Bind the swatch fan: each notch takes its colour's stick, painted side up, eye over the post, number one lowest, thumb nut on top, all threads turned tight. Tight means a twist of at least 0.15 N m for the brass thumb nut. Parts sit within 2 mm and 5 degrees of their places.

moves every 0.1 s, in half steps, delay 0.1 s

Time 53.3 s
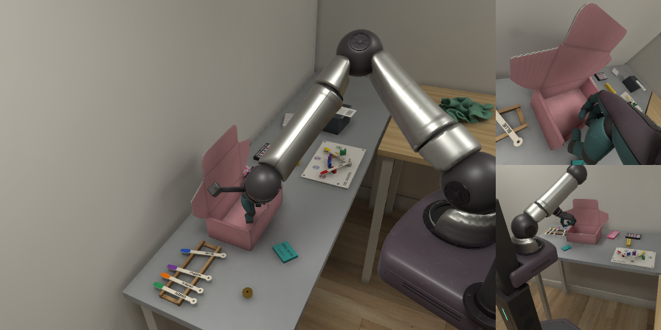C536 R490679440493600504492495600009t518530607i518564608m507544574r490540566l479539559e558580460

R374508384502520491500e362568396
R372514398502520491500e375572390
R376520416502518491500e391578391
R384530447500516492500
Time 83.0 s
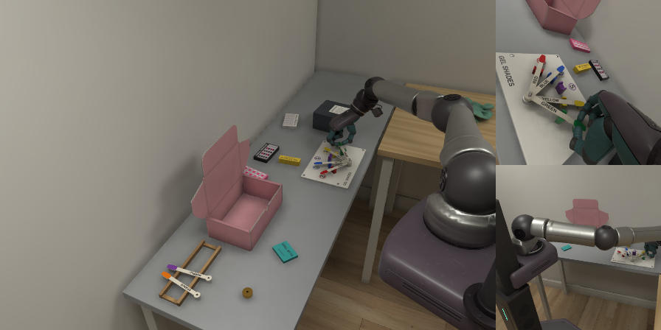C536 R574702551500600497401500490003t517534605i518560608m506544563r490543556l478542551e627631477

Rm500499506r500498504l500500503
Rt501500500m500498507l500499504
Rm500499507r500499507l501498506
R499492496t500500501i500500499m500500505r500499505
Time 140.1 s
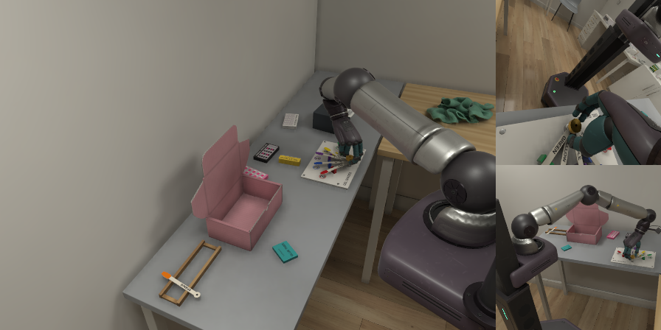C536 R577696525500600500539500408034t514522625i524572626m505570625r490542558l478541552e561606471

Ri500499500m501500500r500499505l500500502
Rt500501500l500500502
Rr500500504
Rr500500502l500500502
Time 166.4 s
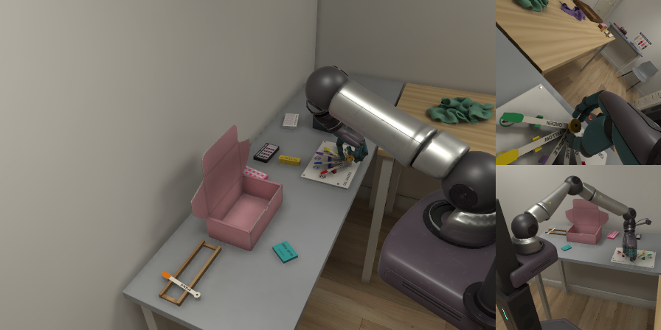C536 R577696525500600500597500477028t515525624i524568625m506568625r490541566l479539560e541597454

Rt500503500i500496500m500496500
Rt500503500i500496500m500496500
Rt500503500i500501500m500496500
Rt500499500m500496500
Rt501512497i499494498m500496498r500500499l500501499
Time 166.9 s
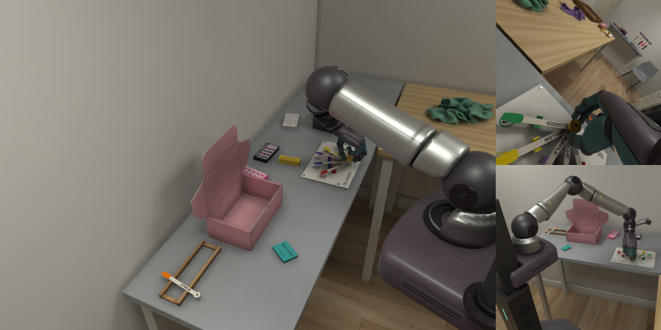C536 R577696525500600500597500477022t515527624i524565625m506563625r490541566l479539560e541597454

Rt502523493i498488497m499491496r500500497l501500497
Rt501517495i499491498m500494497
Rt502518494i499490497m500492496r500500497l501500497
Rt502521493i499488497m500491496r500500497l501500497
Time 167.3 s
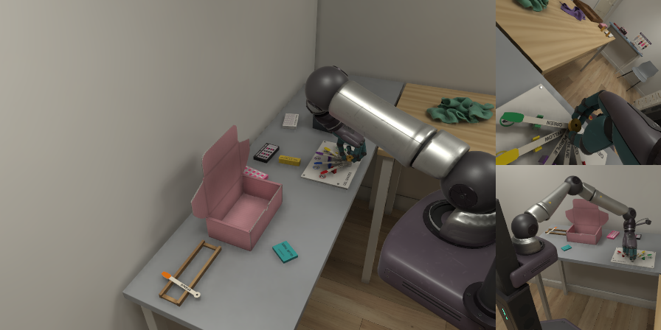C536 R577696525500600500597500477018t515530624i524564625m506562625r490540563l479539557e541597454

Rt503523492i498488496m499490495
Rt503524492i498487496m499489496r500500497l500500498
R502500500r499500497l500500498
R504500499t503524491l500500498
Ri497487496r500501497l500501498
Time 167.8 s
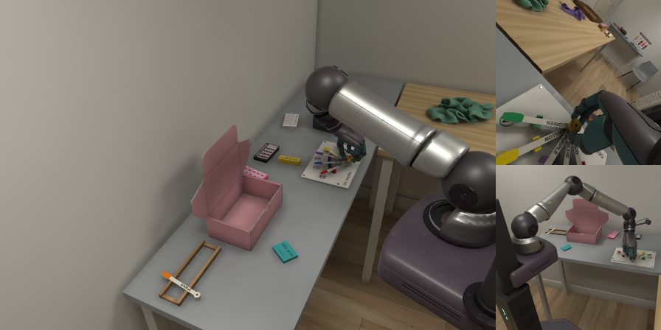C536 R577696525500600500597500477017t515530624i525563625m505561625r490540559l479539554e541597454

hold
Rt504528489i497485495m500488495
Rt504531487i497483494m500487494r499501499l500501499
Rt505534485i497482493m500485493
Rm500486493r499501499l500501499
R502500500500516500500r500502499l500501499
R502500502500546500500
R502500502500558500500
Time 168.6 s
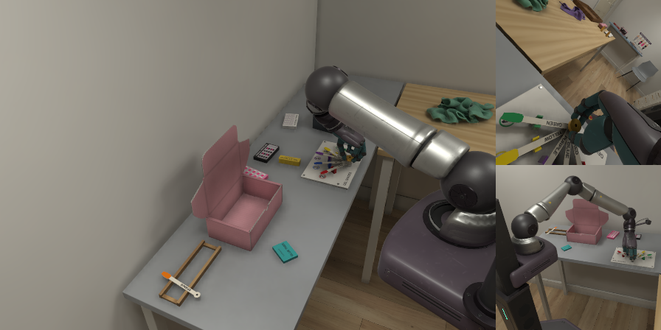C536 R577696525500600500597500476016t515530624i524562625m506560624r490542556l478541551e541598455

R502500500500546500500
R502500500500526500500
Rt510534485
hold
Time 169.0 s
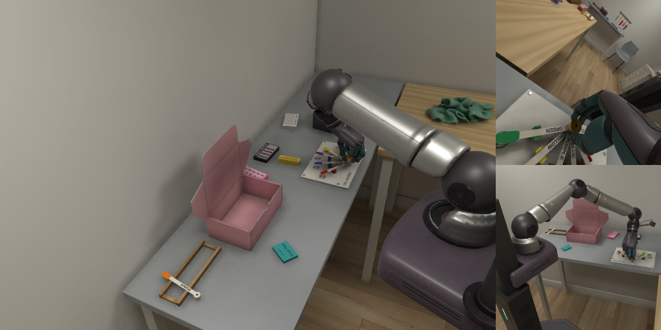C536 R577696525500600500588500453016t511531624i524562625m506561625r490543556l478542551e545601459

hold
Rt512534485i496482493m499484492
R502500500500518502500
R502500500500548502500
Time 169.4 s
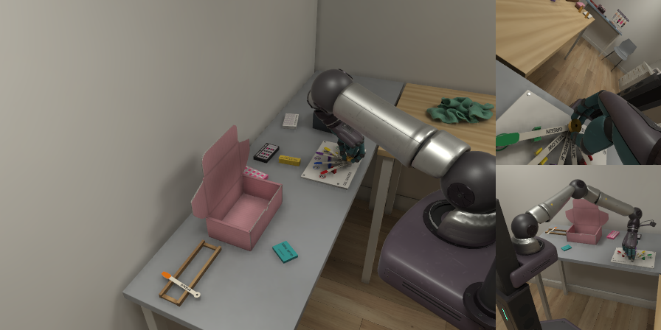C536 R577696525500600500587500451016t511531624i524562625m506561625r490543556l478542551e545602460

R500500500500558500500
R500500500500546500500t512534485
hold
hold
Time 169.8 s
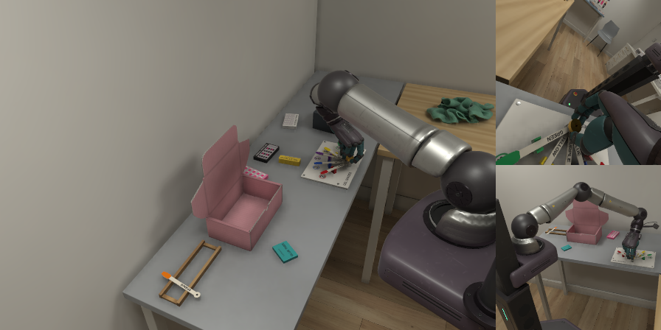C536 R577696525500600500572500431016t512530624i523562625m506561624r490543556l478542551e550604464

Rt513534484m499485493
hold
hold
R502500500500532500500
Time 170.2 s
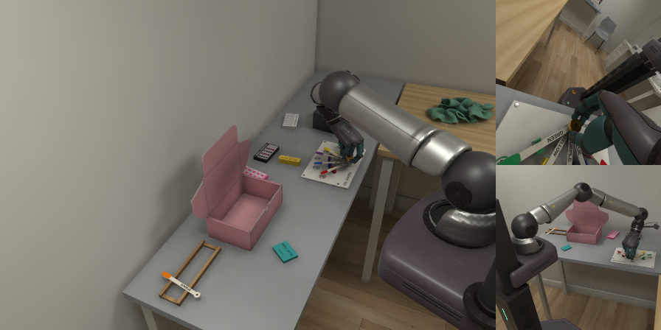C536 R577696526500600500571500429016t513531624i523563625m505561624r490543556l478542551e551605464

R502500500500558500500
R502500500500558500500i497479491
R504498501500540500500m501489495
hold
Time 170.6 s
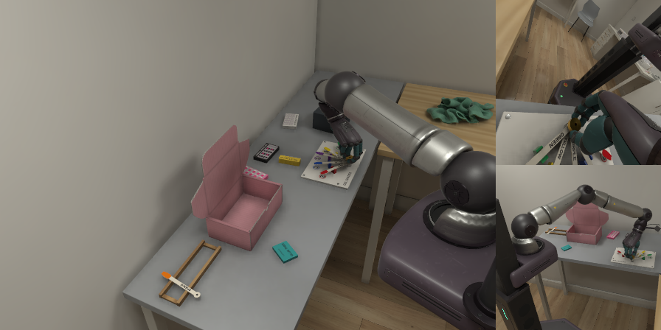C536 R577696525501600500553500415015t514532623i524564626m505559624r490543556l478542551e555607468

hold
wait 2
Rt509525490i497483494m500491496
Rt503509498i499494499m500497499
Rt500499500i500501500m500501500
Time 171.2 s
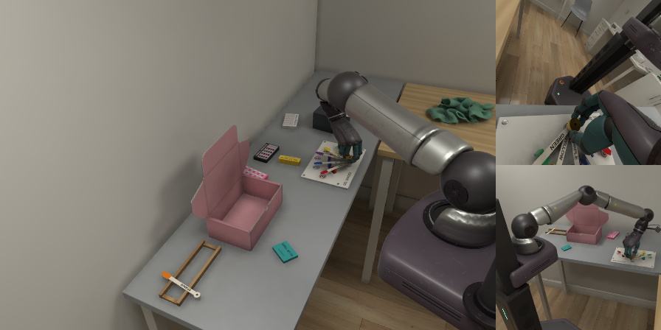C536 R576696525500600500548500412015t514531623i524564625m506559624r490543556l478542551e557608469

Rt500497500i500503500m500503500
Rt501496500i500505500m500505500
Rt502484500i500517499m500519500r500498504l500499503
Rt502478500i499517500m501524500r500499503
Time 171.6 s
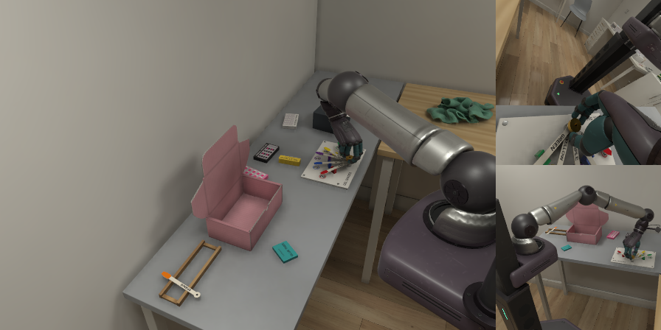C536 R577696526501600500548500412022t513528624i524567626m506563625r490543556l478542551e557608469

Rt501484500m501519500r500498507l501498506
Rt500494500i500504500m501507500r500499504l501499503
Rr500500504
Rm500498501r500500502l500500502
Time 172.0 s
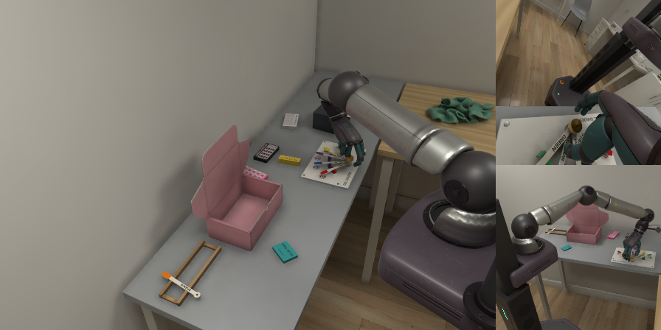C536 R577696526501600500548500412060t515509624i523583626m506585625r490541562l479540556e557608469

Rr500500502
R502498498r500500502
R502488498r500500502l500500502
R502472498r500499501
R501446496r500499501
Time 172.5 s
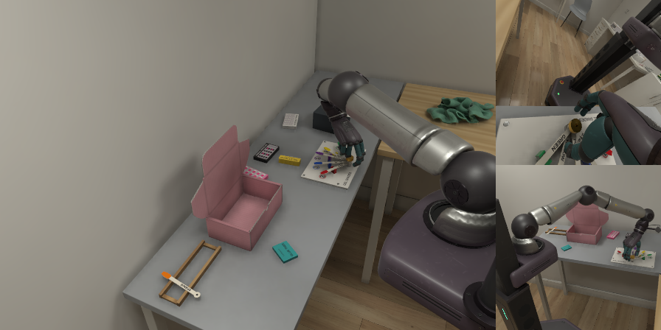C536 R577696526501600500548500412058t515510624i524583626m507583626r490541565l478539558e557607469

R503422493l501500501
R503398485
R505386475
R508382466
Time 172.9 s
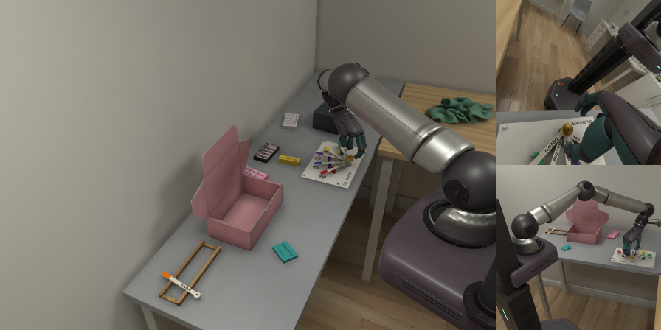C536 R577686525500600500548500412058t515510624i524583625m507583626r490540566l479539560e556600467

R507388462e483422456
R508408468e487440464
R505434475
R505462485
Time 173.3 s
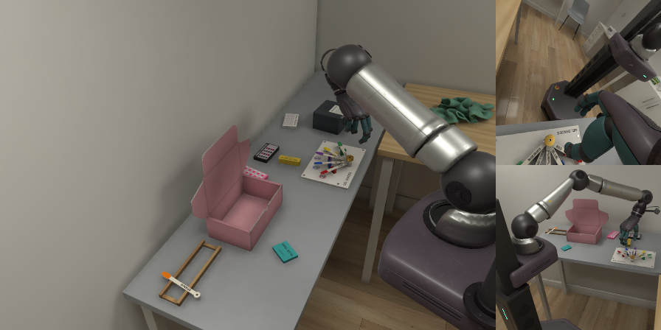C536 R578668520500600500548500412058t515510624i524583625m507583626r490540566l479539560e554587460

R502482491
hold
hold
hold
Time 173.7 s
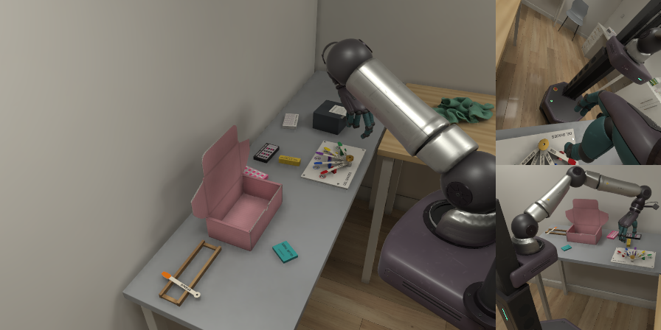C536 R579664518500600500548500412058t515510624i524583625m507583626r490540566l479539560e553584458

hold
hold
hold
hold
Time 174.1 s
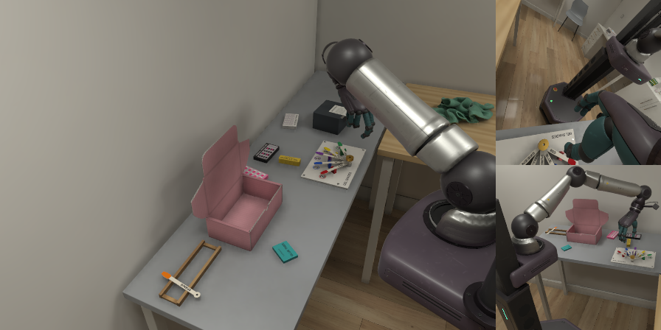C536 R579664518501600500548500412058t515510624i524583625m507583626r490540566l479539560e553584458

hold
hold
hold
hold
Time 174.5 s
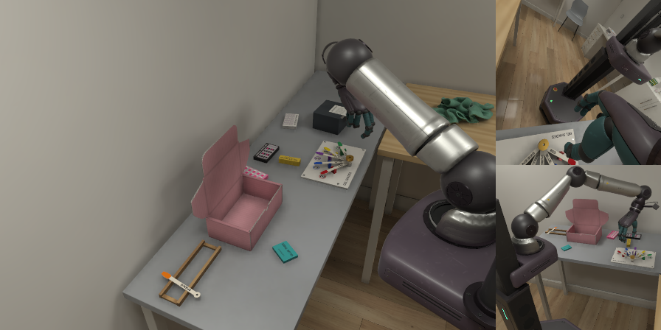C536 R579664518501600500548500412058t515510624i524583625m507583626r490540566l479539560e553584459

done
